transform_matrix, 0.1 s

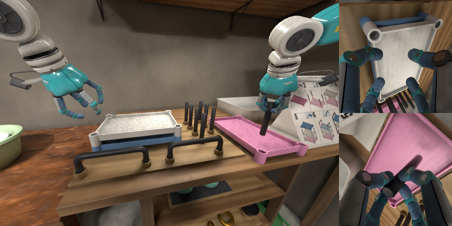R 388 -491 168, 21 -43 -88, 35 87 -34, 14, tips 0 -13 122, 15 0 123, 0 15 123, -13 0 122. L 553 72 180, 43 -26 -87, 76 62 18, 50, tips 0 32 123, 32 0 123, 0 -32 123, -32 0 123. Base. Head -21 20. Camera 164 -33 279, 88 -34 -34, -36 -93 0
right matrix: -0.915 0.348 0.205 0.388 0.237 0.873 -0.427 -0.491 -0.328 -0.342 -0.881 0.168; gripper: 0.014; thumb: 0.000 -0.013 0.122; index: 0.015 0.000 0.123; middle: 0.000 0.015 0.123; ring: -0.013 0.000 0.122
left matrix: -0.491 0.760 0.425 0.553 0.737 0.623 -0.263 0.072 -0.464 0.184 -0.866 0.180; gripper: 0.050; thumb: 0.000 0.032 0.123; index: 0.032 0.000 0.123; middle: 0.000 -0.032 0.123; ring: -0.032 0.000 0.123
base: 0.000 0.000 0.000
head: -0.367 0.343

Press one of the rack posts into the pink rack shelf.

right matrix: -0.852 0.510 0.122 0.358 0.407 0.790 -0.459 -0.530 -0.330 -0.341 -0.880 0.166; gripper: 0.000; thumb: 0.000 0.000 0.115; index: -0.006 0.000 0.110; middle: 0.001 -0.006 0.111; ring: 0.005 0.000 0.112
left matrix: -0.491 0.760 0.425 0.553 0.737 0.623 -0.262 0.072 -0.464 0.184 -0.866 0.180; gripper: 0.051; index: 0.032 0.000 0.122
head: -0.365 0.343
